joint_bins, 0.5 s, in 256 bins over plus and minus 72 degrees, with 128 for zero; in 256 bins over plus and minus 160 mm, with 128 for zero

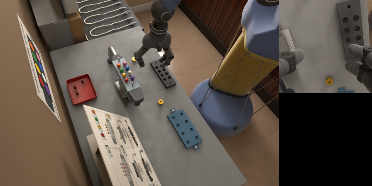R joints 8 120 -17 127 -66 18 5, 462 -615 130, 1 0 -100, -50 87 -1, 71, tips 0 -47 176, 15 46 177, -15 46 177. Torso joints 581. Base. Camera 992 -527 769, -49 -12 -86, -33 94 6

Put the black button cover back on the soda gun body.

128 122 119 141 132 115 111 117 128 128 128 128 128 128 128 128 128 128 128 128 128
